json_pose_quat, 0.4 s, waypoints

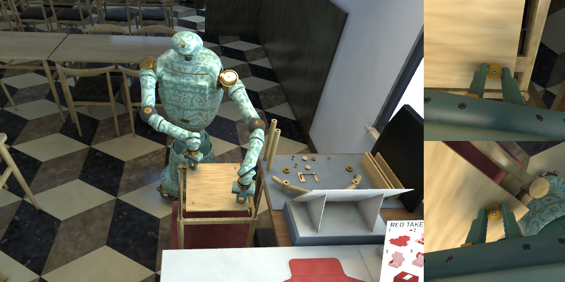R 407 131 742, 0 0 -100, -37 -93 0, 25. L 566 446 744, 1 -1 -100, -11 99 -1, 25. Base. Camera 1570 494 1976, -75 -17 -65, -26 97 5
{"right": {"position": [0.407, 0.131, 0.742], "rotation": [0.001, 0.982, -0.188, 0.003], "gripper": 0.025}, "left": {"position": [0.566, 0.446, 0.744], "rotation": [0.003, -0.057, 0.998, -0.003], "gripper": 0.025}, "base": [0.000, 0.000, 0.000]}

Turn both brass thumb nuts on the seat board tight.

{"right": {"position": [0.407, 0.131, 0.743], "rotation": [-0.004, 0.813, -0.582, 0.004], "gripper": 0.000}, "left": {"position": [0.566, 0.447, 0.744], "rotation": [0.004, 0.385, 0.923, -0.002], "gripper": 0.000}}
